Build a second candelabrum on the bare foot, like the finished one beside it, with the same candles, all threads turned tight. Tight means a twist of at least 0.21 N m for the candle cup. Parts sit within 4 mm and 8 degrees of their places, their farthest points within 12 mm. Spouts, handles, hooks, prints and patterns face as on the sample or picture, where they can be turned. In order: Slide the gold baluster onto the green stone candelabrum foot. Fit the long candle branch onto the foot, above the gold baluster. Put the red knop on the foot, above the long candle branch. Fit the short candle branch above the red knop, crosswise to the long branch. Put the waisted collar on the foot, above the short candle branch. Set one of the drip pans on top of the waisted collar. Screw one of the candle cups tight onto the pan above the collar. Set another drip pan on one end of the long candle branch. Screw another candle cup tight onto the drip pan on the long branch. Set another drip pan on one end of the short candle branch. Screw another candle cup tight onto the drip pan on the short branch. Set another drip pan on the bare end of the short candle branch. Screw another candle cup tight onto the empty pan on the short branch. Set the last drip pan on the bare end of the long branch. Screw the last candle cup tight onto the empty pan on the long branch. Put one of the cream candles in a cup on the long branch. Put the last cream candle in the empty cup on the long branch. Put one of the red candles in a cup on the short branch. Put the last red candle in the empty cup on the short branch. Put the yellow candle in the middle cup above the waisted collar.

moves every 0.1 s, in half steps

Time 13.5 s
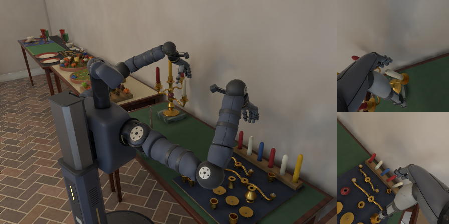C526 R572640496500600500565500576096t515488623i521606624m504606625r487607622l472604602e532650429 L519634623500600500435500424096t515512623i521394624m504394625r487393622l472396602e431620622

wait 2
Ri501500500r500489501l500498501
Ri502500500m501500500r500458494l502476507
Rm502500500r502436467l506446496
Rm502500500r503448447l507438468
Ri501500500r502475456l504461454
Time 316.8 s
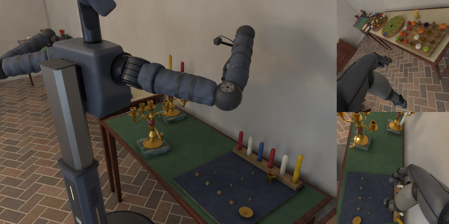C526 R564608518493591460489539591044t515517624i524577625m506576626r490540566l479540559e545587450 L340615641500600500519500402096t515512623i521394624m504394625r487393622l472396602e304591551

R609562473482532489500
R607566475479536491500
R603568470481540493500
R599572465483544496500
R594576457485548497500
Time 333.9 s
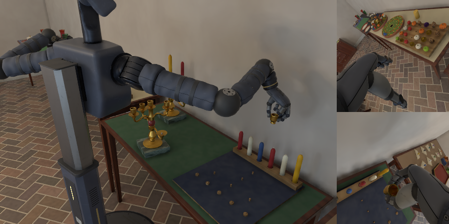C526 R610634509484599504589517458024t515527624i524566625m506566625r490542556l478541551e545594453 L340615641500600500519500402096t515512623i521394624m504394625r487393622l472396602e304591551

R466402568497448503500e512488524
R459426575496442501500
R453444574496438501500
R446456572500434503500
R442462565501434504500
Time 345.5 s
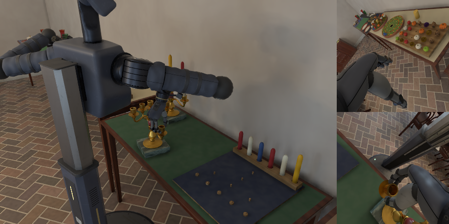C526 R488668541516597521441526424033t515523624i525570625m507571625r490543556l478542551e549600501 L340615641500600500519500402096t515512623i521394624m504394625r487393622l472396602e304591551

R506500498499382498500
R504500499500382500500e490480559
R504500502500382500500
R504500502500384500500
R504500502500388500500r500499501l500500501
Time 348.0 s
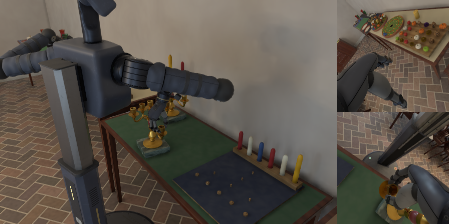C526 R488668540523597512415526454026t516527624i524568625m506568625r490541558l479540553e550601495 L340615641500600500519500402096t515512623i521394624m504394625r487393622l472396602e304591551

R499500508501618502500
R501500507502618499500r499501499l500501499
R502500506502618499500t499511497i499493498m500493498e495504439
R504500507502616499500t500513497i499492498r499501499
R505500506500604500500m500492498r500501499
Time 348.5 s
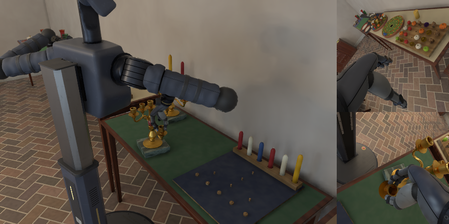C526 R488668540521597485421526555026t516527624i524567625m506568625r490542556l478541551e549604477 L340615641500600500519500402096t515512623i521394624m504394625r487393622l472396602e304591551

R505500506500586500500
R504500505502552499500
Rt499514496m500493497
hold
hold
R501500502499498498500t500507498i499497499m500497499
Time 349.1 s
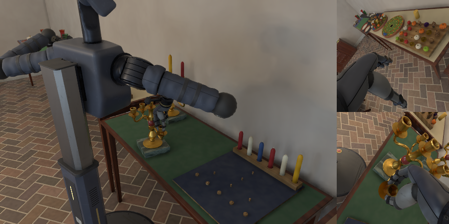C526 R488668541513597478450525583026t516526624i524566625m506567625r490543556l478541551e548606473 L340615641500600500519500402096t515512623i521394624m504394625r487393622l472396602e304591551

R501500502499494498500t500500501i500501500m500500501
R501500502499486498500t500499500i500502500m500502500
R503500500499472498500t500498500i500503500m500503500
R500500497499436498500t500498499i500503500m500503499
R497500497500402500500
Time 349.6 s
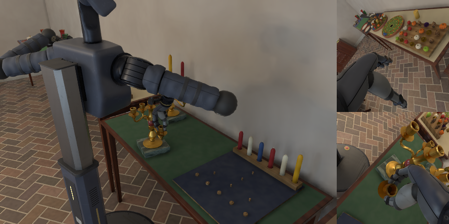C526 R488668541519597482431526567032t516523625i524570625m507570626r490543556l478541551e549605476 L340615641500600500519500402096t515512623i521394624m504394625r487393622l472396602e304591551

R496500495498384501500m500501500
R498500494498380501500e511482562
R499500496500382500500r500500501l500500501
R502500496500382500500t499500500r500500503l500500503
R502500496500382500500
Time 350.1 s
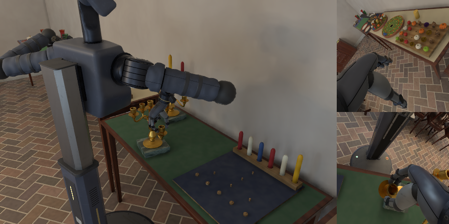C526 R488668541525597508408526470034t516522624i525571625m507571625r490542557l478541552e550601492 L340615641500600500519500402096t515512623i521394624m504394625r487393622l472396602e304591551

R502500496500382500500r500500503l500500503e494492570
R503500497500382500500i499500500
R506500498500382500500r500500502
R504500499500382500500r500500502l500500501e489482562
R504500499500382500500
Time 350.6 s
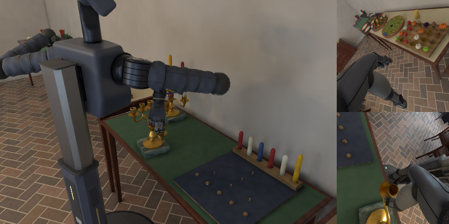C526 R488668541504597526486526405034t515522624i524571625m506571626r490542561l478541555e548598509 L340615641500600500519500402096t515512623i521394624m504394625r487393622l472396602e304591551

R504500502500382500500r500499501l500499501
R504500502500384500500r500499501
R504500502500394500500
R501500502500412500500r500499501l501499501
R500500500499448498500
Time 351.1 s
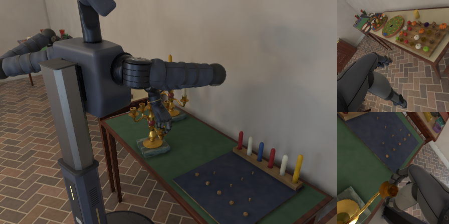C526 R488668541480596517573526437034t515522624i524571625m507571626r490541563l478540556e546592518 L340615641500600500519500402096t515512623i521394624m504394625r487393622l472396602e304591551

R500500500499482498500r500500502l501500501
R500500500500498500500r500500502l500500502
Rr500500502
Rt500503500i500496500m500495500r500499502l500499502
R500500500500502500500t500504500i500495500l501499501
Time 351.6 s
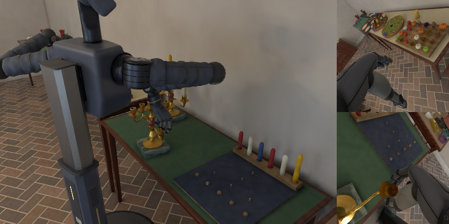C526 R488668541479597515578526443031t515523624i524569625m507569626r490540566l478539559e545592519 L340615641500600500519500402096t515512623i521394624m504394625r487393622l472396602e304591551

R500500500500506500500i500495500m500494500
R500500500500514500500t500499500i500499500m500498499
R500500500500526500500t500505499i500498499m500496498r500500499
R497500500500562500500t501511498i499496499m499494498r500500497l500500498
R493500498501598502500t501514497i499494498m499492497l501500497e506518476
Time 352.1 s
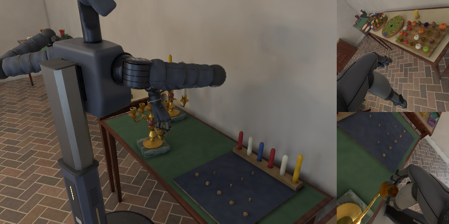C526 R488668541486597521553526419027t515526624i524567625m506568626r490540564l479539558e546594518 L340615641500600500519500402096t515512623i521394624m504394625r487393622l472396602e304591551

R493500498501614502500m499491497r500500497
R494500500500618500500i499492498m500490496r500500497l501501497
R493500501500618500500m500490497r500500497
R493500504500618500500r500500497l500500498
R494500505501618502500t500512497i499493499r500500497l500500498
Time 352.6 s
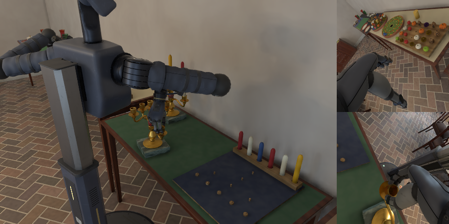C526 R488668540513597522453525416026t516526624i524566625m507568625r490540560l479539554e548599506 L340615641500600500519500402096t515512623i521394624m504394625r487393622l472396602e304591551

R495500507503618500500
R497500508502618499500t499512497r500501498l500501498e508504435
R499500508502618499500
R501500510503618500500
R503500510503618500500r499501498l500501499
